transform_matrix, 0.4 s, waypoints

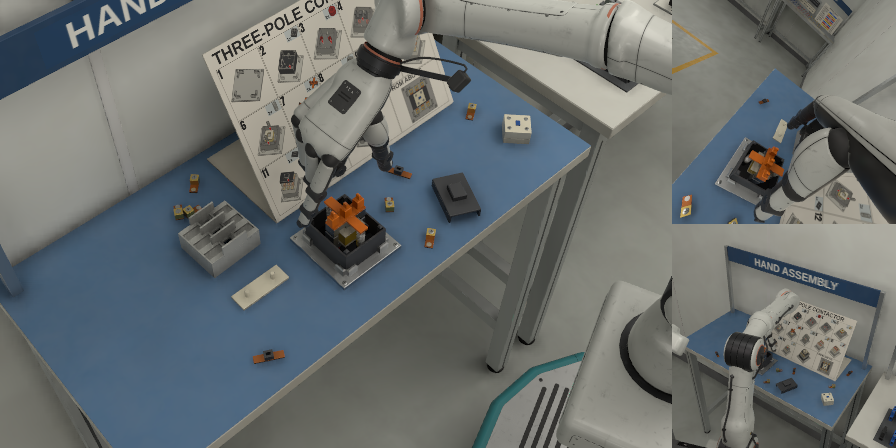R 594 86 137, 0 0 -100, 36 93 0, 99, tips 21 -15 175, 22 148 176, 9 62 106, -14 57 94, -30 56 85. Base. Camera 230 835 1115, 28 -55 -79, -89 -45 0
matrix: -0.931 0.365 -0.004 0.594 0.365 0.931 0.001 0.086 0.004 -0.001 -1.000 0.137; gripper: 0.099; thumb: 0.021 -0.015 0.175; index: 0.022 0.148 0.176; middle: 0.009 0.062 0.106; ring: -0.014 0.057 0.094; little: -0.030 0.056 0.085
base: 0.000 0.000 0.000

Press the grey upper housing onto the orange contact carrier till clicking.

matrix: -0.823 0.567 -0.005 0.621 0.567 0.823 0.000 0.099 0.004 -0.002 -1.000 0.162; gripper: 0.073; thumb: 0.022 0.003 0.177; index: 0.022 0.128 0.178; little: -0.030 0.056 0.084
